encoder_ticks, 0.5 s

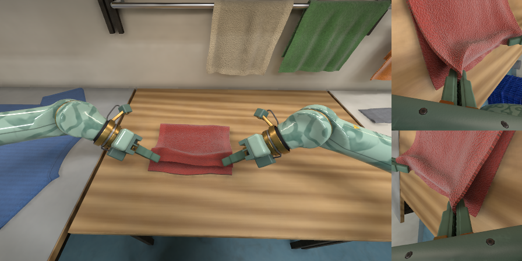R joints 77 56 -68 124 -105 64 17, 464 -90 45, 2 70 -71, 42 -65 -63, 3. L joints 105 59 -102 118 -79 51 0, 478 120 42, -4 -70 -72, -48 -62 63, 3. Torso joints 147. Base. Head 0 48. Camera 239 0 425, 67 0 -74, 0 -100 0
2920,2680,1272,3462,852,2782,2242,3,3248,2715,890,3387,1154,2630,2046,3,147,0,0,2048,2048,2594

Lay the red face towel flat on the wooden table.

2915,2681,1271,3465,854,2781,2245,0,3244,2717,888,3390,1155,2632,2047,0,147,0,0,2048,2048,2594
